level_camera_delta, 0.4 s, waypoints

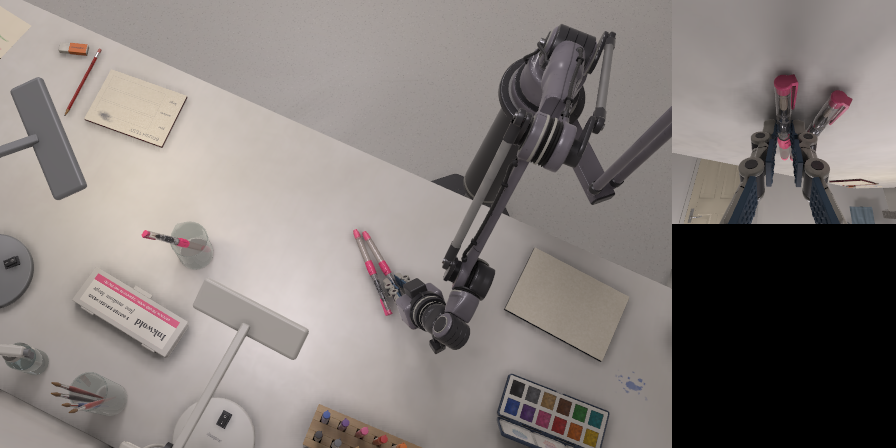R 171 1358 343, -28 79 54, -89 0 -46, 12. Camera 1380, 4 95 32, 100 -4 0

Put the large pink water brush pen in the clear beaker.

R447361508471523507488
